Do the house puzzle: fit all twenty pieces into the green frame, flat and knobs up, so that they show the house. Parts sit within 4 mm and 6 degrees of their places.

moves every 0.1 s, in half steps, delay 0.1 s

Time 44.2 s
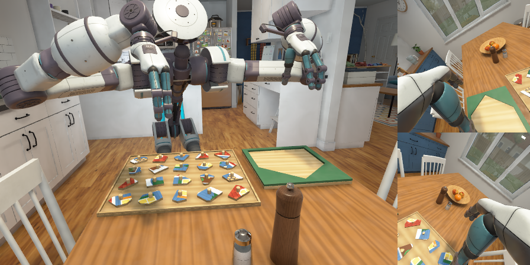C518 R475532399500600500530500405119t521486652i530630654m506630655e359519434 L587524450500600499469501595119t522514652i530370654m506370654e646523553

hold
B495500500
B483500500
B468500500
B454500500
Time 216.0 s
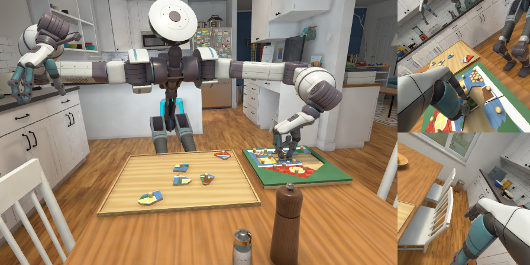C518 R369526443500600500471500404119t521486652i530630654m506630655e297509544 L582591454500600500600500504006t521462653i524426655m508444579e627525559

L498464500m500501506e500482502
L491456496500498500500t500499500m500501509e499478496
L476456490500494500500m500500507e499480492
L445474478500488500500t500499500m500500506e495490483
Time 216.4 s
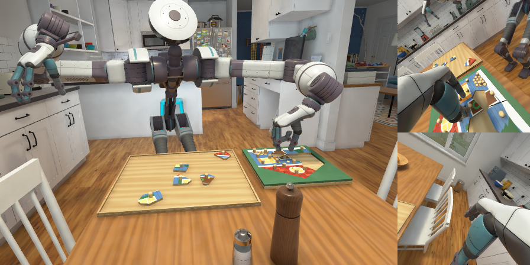C518 R369526443500600500471500404119t521486652i530630654m506630655e297509545 L581584453500600500600500506012t521465653i523419654m509446588e627522559

L414486465500482500500e488492470
L392498457500478500500e481498455
L381500453500474500500m500500501e479496451
L379502451498474500500e476494447
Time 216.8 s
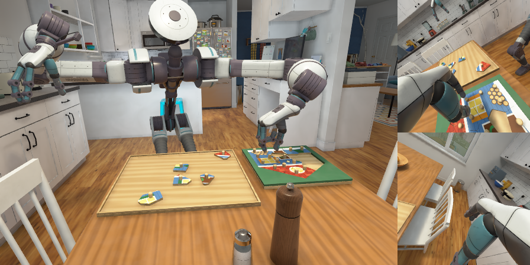C518 R369526443500600500471500404119t521486652i530630654m506630655e297509544 L562581446500600501598499519011t521464653i523420654m509446592e625520553

L377498450498474500500e471490444
L377500450498472500500e466490439
L377498450498472500500e462486436
L379502451496474501500e457484433
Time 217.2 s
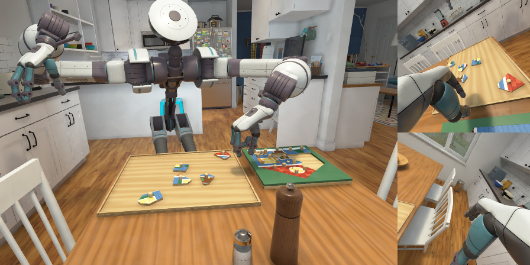C518 R369526443500600500471500404119t521486652i530630654m506630655e297509544 L537581436501600501593499538011t521464653i523420654m509446593e618518540

L381502453496476501500e453480433
L392508457498476500500e452484438
L408514462498480500500e455488445
L434526474498486502500e464498458
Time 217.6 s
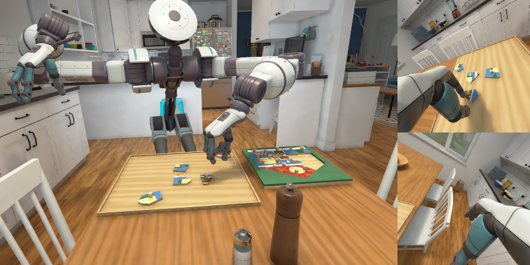C518 R369526443500600500471500404119t521486652i530630654m506630655e297509544 L513582426501600501584499553011t521464653i523419654m509446593e608514526

L456530484496490503500
L480522489496494501500
L493514497
hold
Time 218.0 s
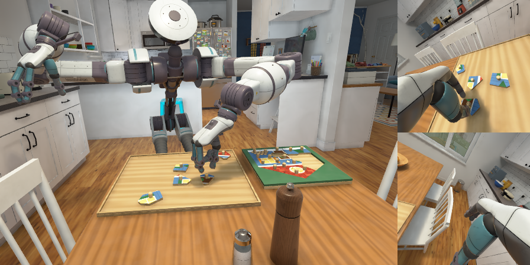C518 R369526443500600500471500404119t521486652i530630654m506630655e297509545 L505587423500600500581500558011t521464653i523419654m509446593e602514519

hold
L500502500
hold
hold
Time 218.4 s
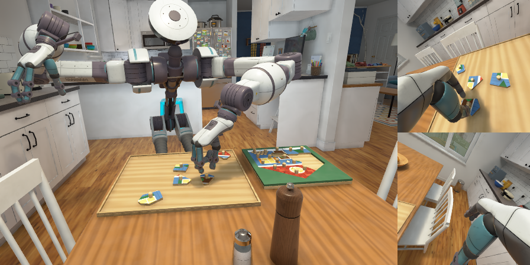C518 R369526443500600500471500404119t521486652i530630654m506630655e297509545 L505587423500600500581500558011t521464653i523419654m509446593e602515519

hold
L500506500
L498514500t500499500
L498520500t500495500i500503500
L500522500
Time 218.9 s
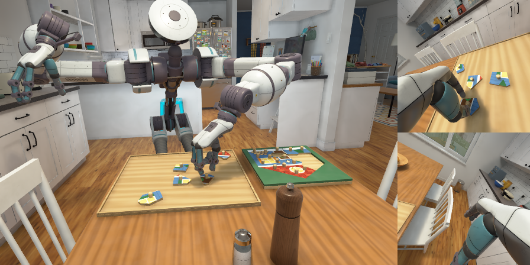C518 R369526443500600500471500404119t521486652i530630654m506630655e297509545 L505589423500600500581500558011t521464653i523420654m509446593e602515519

L500518500t500496500i500503500
L500514500t500496500i500503500
L500510500t500496500i500503500
L500508500t500496500i501504500
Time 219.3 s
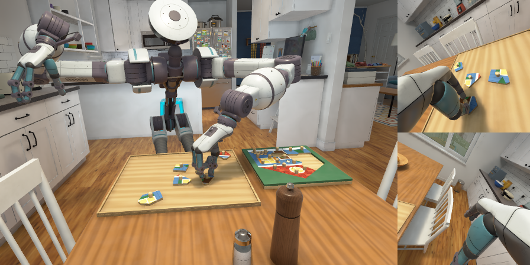C518 R369526443500600500471500404119t521486652i530630654m506630655e297509545 L505593423500600500581500558003t522458653i524423655m509446593e602518519

Lt500496500
Lt500501500i501504500
Li500502500
L500500500t500496499i500502499m500500499
L500482500t500492498i500505498m500500497
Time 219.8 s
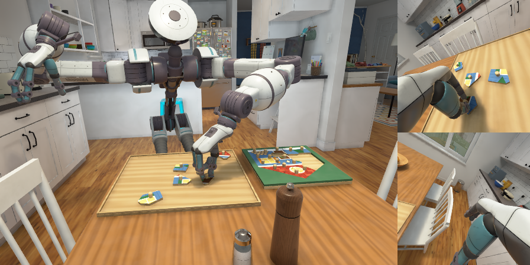C518 R369526443500600500471500404119t521486652i530630654m506630655e297509545 L504593423500600500581500558001t522457653i524427655m509446593e602518519

L502460502500498500500t501489497i501508497m500501496e502474502
L511444504500492500500m500500496e510462510
L525446514500484500500t501492498m500500496e523458526
L557464532500462500500m500500496
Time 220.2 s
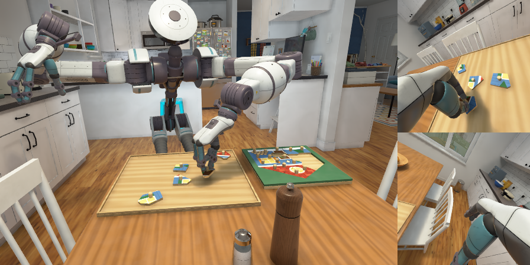C518 R369526443500600500471500404119t521486652i530630654m506630655e297509544 L506585423500600500579500562000t521454653i524427654m509446588e603514520

L584484550502442500500m500500496
L602496558500430500500m500500496e571500597
L607498562500426500500e570546603
L616502566500420500500m500500496e562546603
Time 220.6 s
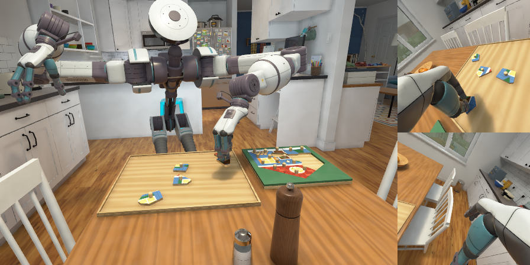C518 R369526443501600500471500404119t521486652i530630654m506630655e297509545 L524582434500600500546500589000t521455653i524427654m509446583e614508535

L623502569502414498500e553522598
L627500570502410498500e543508592
L627498572502410498500m500499498e531506580
L625500571501414496500e525500569
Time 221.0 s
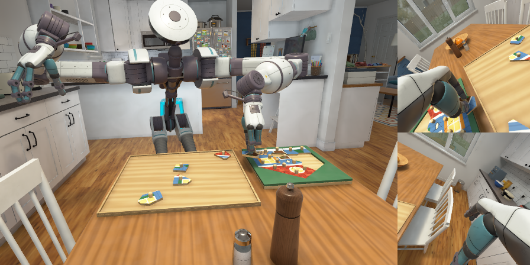C518 R369526443501600500471500404119t521486652i530630654m506630655e297509544 L550582448498600500486500599000t521455653i524427654m509446580e626515556

L618500566501418496500e518498556
L602508556503428495500e514504542
L581516544504442497500e507508527
L554528531504460497500e502510510
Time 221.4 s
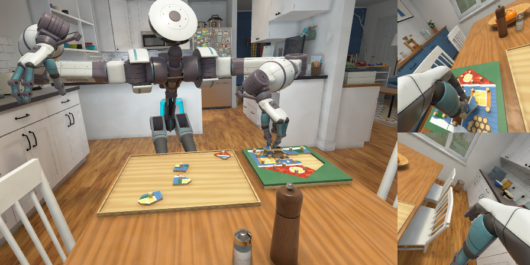C518 R369526443501600500471500404119t521486652i530630654m506630655e297509545 L573582461499600499435500576000t521455653i524427654m509445579e631515570

L532536519504478497500e500512502
L514532508504490497500e499512496
L504522501e499506494
L500510500
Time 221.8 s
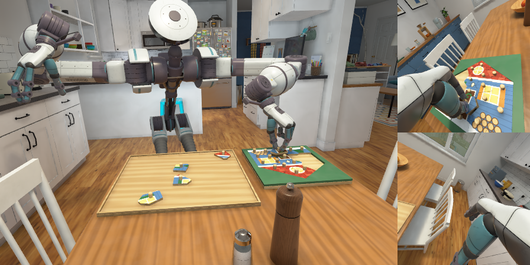C518 R369526443500600500471500404119t521486652i530630654m506630655e297509545 L579589464499600500425499566000t521455653i524427654m509445579e632518573

hold
hold
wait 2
L498500500500494500500
L498500502500488498500
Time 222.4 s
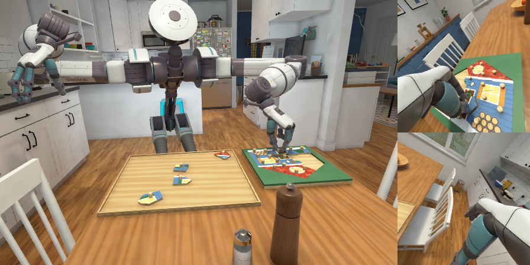C518 R369526443500600500471500404119t521486652i530630654m506630655e297509545 L579589464500600500425500566000t521455653i524427654m509445579e631518572

L498502502
L498504500500496500500
L498506500
L500506500
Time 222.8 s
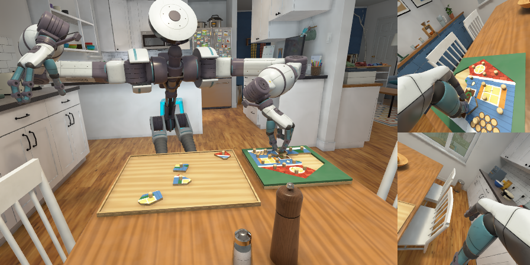C518 R369526443500600500471500404119t521486652i530630654m506630655e297509545 L579590465500600500421500561000t521455653i524427654m509445579e631518570

L500508500
L500508500
L500508500
L500510500
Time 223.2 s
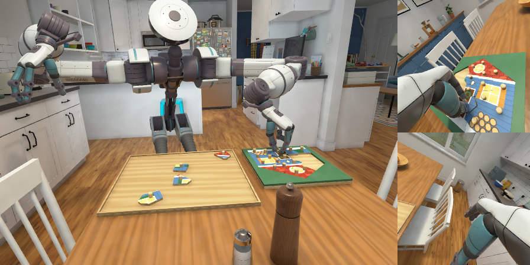C518 R369526443500600500471500404119t521486652i530630654m506630655e297509545 L579591465500600500421500561000t521454653i524426654m509445579e631519570

hold
L500510502
hold
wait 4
Re501512494 L500504500500504500500e503510504
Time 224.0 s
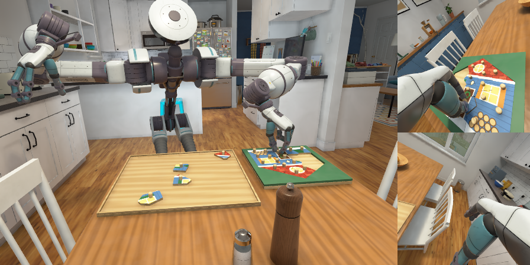C518 R369526443500600500471500404119t521486652i530630654m506630655e297509545 L579591465500600500421500561000t521454653i524426654m509445579e631519570

L500500500500508500500
L498498498
L498500498
L498504498
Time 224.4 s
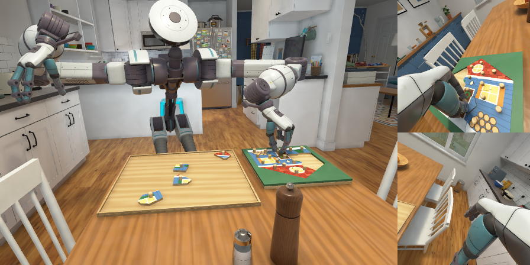C518 R369526443500600500471500404119t521486652i530630654m506630655e297511544 L579591464500600500423499564000t521454653i524426654m509445579e631520571

L500504500
L500504502
L500504502
L500504502
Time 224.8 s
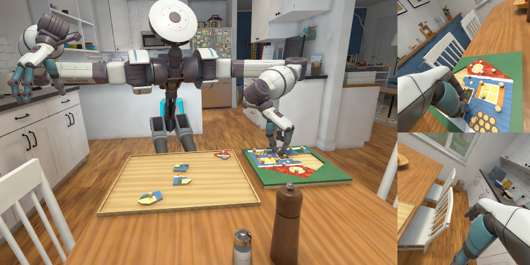C518 R369526443500600500471500404119t521486652i530630654m506630655e297510544 L579592464500600500423500564000t521454653i524426654m509445579e631520571

hold
L500502502t502493498
L500502502
hold
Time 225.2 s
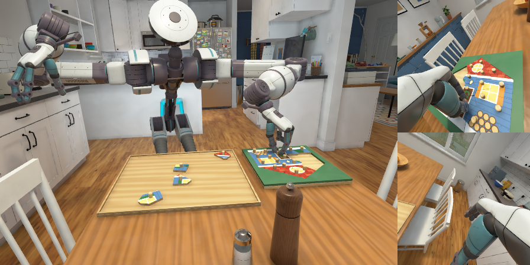C518 R369526443500600500471500404119t521486652i530630654m506630655e297510544 L579592465500600500423500564000t521454653i524426654m509445579e631521571

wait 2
Lt501496499i501504499
L500498502t500501500i500501500
Li500499500
Lt500501500
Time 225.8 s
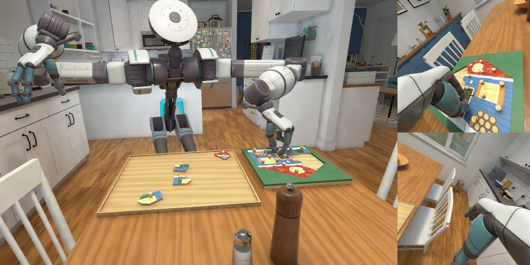C518 R369526443500600500471500404119t521486652i530630654m506630655e297510544 L579592465500600500423500564000t521454653i524426655m509445579e631521571

Lt500501500i500499500
L500498500i500499500
L500496500t500505500i499495500m500500501
L500492500t500508500i499494500m500502504
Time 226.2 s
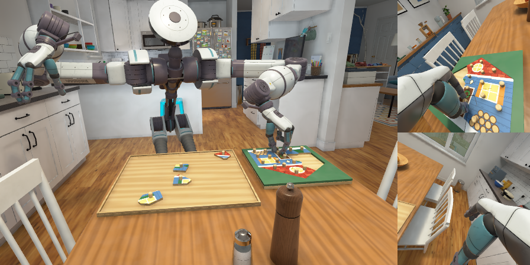C518 R369526443500600500471500404119t521486652i530630654m506630655e297510544 L579592465500600500423500564001t521456653i524424655m509445579e631521571

L500478500m500501509
L498464498i500498500m500501509
L489456496500506500500i500501500m500500504
L475458495500514500500m500500503e499480496
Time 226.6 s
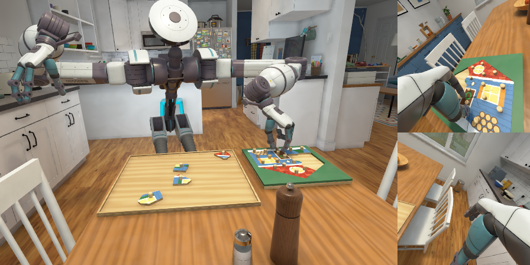C518 R369526443500600500471500404119t521486652i530630654m506630655e297510544 L579587465500600500423500564011t521463653i523418655m509446587e631519572

L441472489500534500500m500500503e495484485
L409486480500552500500e493490473
L383500475500566500500m500500503e491498463
L371502473500572502500m500499502e488498455
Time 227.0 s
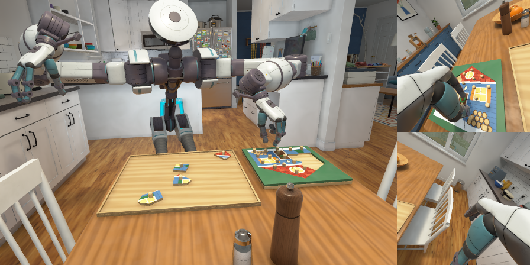C518 R369526443500600500471500404119t521486652i530630654m506630655e297510544 L567581463500600500439500580010t521464653i523419655m509447591e631516568

L367500474500576502500e482498448
L367500474500576502500e479500443
L367500472499576504500e472498434
L367502472499576504500e469496430
